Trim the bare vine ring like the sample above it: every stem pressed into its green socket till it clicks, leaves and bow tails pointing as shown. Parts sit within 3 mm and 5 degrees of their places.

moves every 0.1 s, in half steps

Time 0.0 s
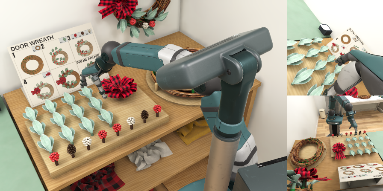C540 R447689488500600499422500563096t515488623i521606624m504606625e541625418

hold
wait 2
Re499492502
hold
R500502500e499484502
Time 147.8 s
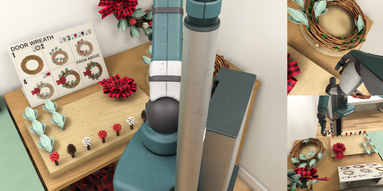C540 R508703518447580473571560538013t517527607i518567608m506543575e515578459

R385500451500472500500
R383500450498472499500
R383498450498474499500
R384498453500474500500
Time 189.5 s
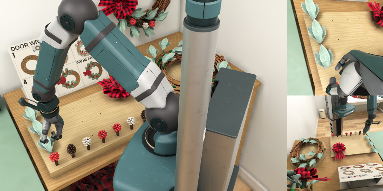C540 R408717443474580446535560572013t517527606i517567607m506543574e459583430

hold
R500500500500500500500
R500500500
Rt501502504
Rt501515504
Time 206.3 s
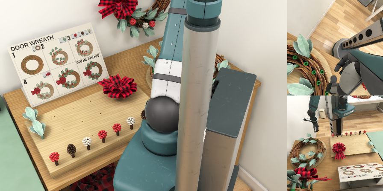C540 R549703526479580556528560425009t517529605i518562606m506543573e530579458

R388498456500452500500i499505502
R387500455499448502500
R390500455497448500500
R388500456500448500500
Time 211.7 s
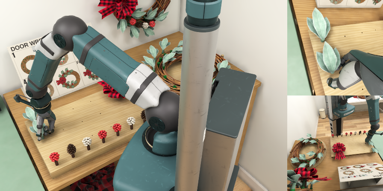C540 R392730465474580446535560572009t515532624i517567608m506543574e448603443

R490498500
hold
R502500501
hold
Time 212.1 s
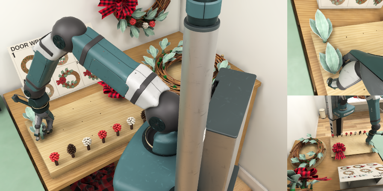C540 R391730465474580446535560572009t515531624i517567608m506543574e448603443

Rt500483500
R498500499t500499500
Rt502520497
R500500500t502526496
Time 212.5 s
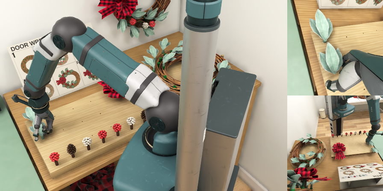C540 R391730465474580446535560572011t515530624i517567608m506543574e448604443

R502500501t502521496
hold
Rt501509496
Rt501510496
Rt502509496
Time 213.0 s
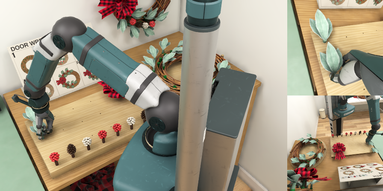C540 R391730465474580446535560572000t517547621i517568608m506543574e448603443

Rt502508496
Rt502507496
Rt501506497
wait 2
R500492500
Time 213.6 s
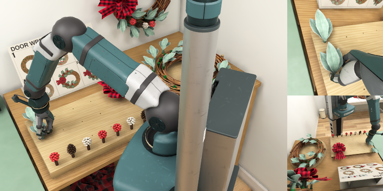C540 R391730465474580446535560572000t517547621i517568608m506543574e448603443

R498484499
R498472499
R500462500
R500462497
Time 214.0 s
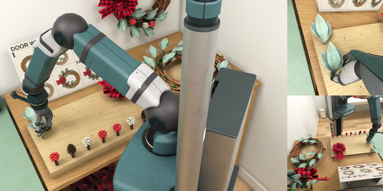C540 R391725465473580446535560572000t517548621i517569608m506543574e450600442

R498462499
R500448500
R502428501t501507496
R512416504500506500500t502507496
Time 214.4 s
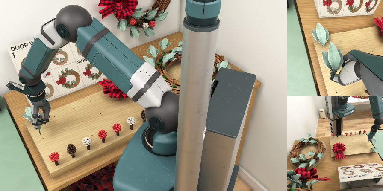C540 R390713465473580446535560572000t517548620i517570608m506543574e454593439

R527416510498512499500
R554432522498524499500t502507496
R578456532498536499500
R595478539498542499500t502508496
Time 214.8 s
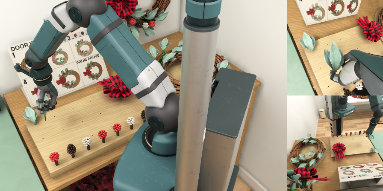C540 R401698469464580452547560564000t518549619i517570608m506543574e466581437

R603492542500546500500
R610500543500550500500
R614502543498552499500
R616502544498554499500
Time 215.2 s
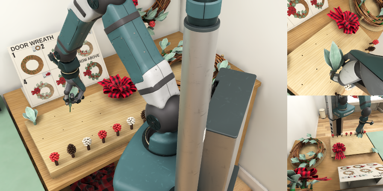C540 R425697479449580468567560543000t519550619i517571608m506543574e479574438

R616502544498554499500
R616502544498554499500
R616500544500554500500
R614500543500554500500
